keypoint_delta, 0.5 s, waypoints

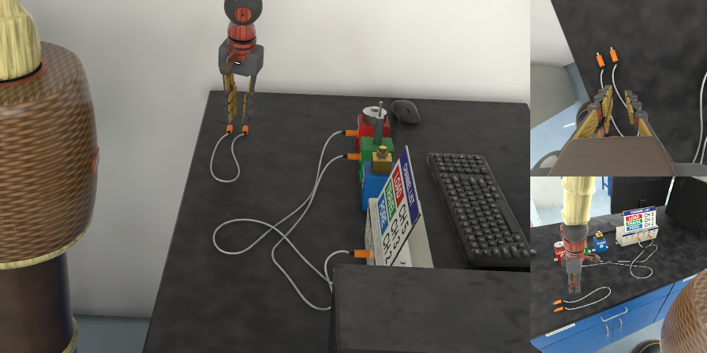R -41 867 1867, -3 98 17, 94 9 -33, 25. Base. Camera 964, 1 48 87, 100 -2 0

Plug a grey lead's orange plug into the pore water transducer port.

R468530603507508456509500460 B500500500
